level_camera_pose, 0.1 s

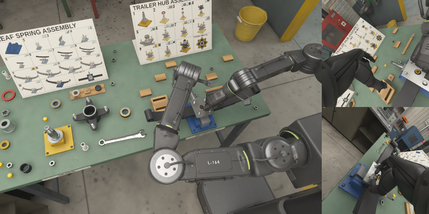R 244 879 478, -6 100 2, -95 -5 -30, 10, tips 14 23 91, 15 52 92, 5 38 53, -9 36 47, -18 35 43. L 129 755 534, 0 100 0, -14 0 -99, 45, tips 13 0 104, 13 -79 106, 6 -37 62, -8 -34 55, -18 -33 50. Base. Camera 988, 3 88 48, 100 -3 0
R561720370494600502405495470010t500500500i500500500m500500500r500500500l500500500 L532689383500600500486500401045t500500500i500500500m500500500r500500500l500500500 B500500500

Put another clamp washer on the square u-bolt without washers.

R561722370494600502405495470000t500502498i501494497r500499500 Lm500500499r500500499
